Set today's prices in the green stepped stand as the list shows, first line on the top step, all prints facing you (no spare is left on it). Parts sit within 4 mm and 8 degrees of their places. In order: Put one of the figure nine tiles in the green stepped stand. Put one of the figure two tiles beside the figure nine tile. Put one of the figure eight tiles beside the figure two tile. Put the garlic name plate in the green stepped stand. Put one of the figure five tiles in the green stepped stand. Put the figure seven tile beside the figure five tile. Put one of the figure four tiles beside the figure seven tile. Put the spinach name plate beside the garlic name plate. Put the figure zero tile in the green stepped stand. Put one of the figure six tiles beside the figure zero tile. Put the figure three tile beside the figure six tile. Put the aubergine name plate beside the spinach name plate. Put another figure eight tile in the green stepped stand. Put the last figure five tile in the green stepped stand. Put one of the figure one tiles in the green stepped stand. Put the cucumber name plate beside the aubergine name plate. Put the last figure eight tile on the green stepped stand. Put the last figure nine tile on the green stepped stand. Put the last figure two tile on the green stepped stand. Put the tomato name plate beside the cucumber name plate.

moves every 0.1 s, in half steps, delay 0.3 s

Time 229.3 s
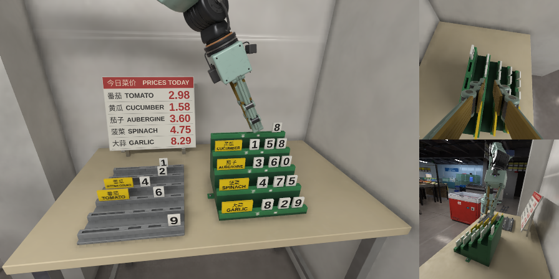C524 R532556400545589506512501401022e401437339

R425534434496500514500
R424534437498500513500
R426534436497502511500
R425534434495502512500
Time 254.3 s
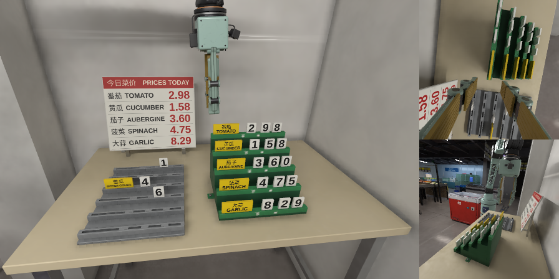C524 R499543414504600501512501401060e401441347

R458486494
R475490496
R488496500
hold
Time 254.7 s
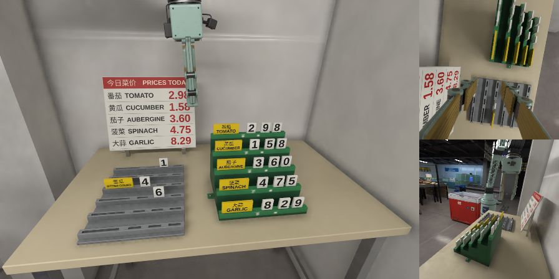C524 R483537412505600501512500401060e388428343

hold
hold
hold
hold
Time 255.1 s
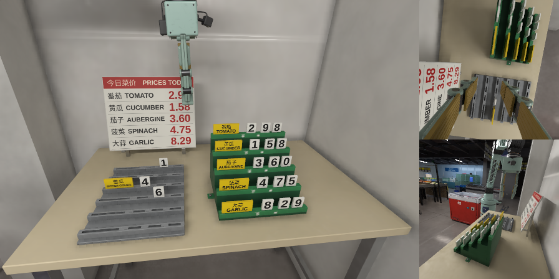C524 R481536412504600501512500401060e385427342

hold
hold
hold
hold
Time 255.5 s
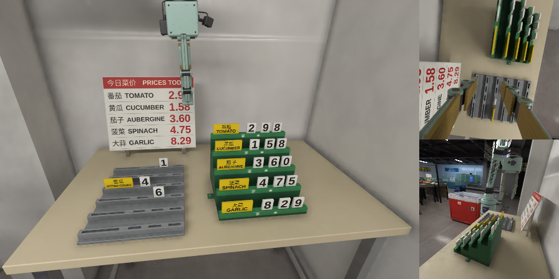C524 R481536412503600500512500401060e386427342

hold
hold
hold
hold
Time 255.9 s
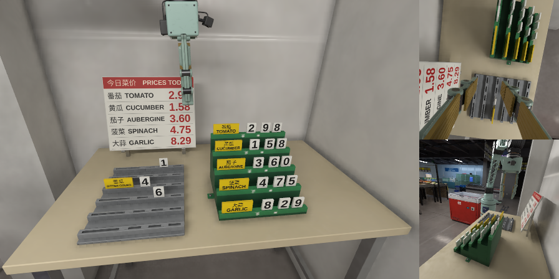C524 R481536412503600500512500401060e386427342

done
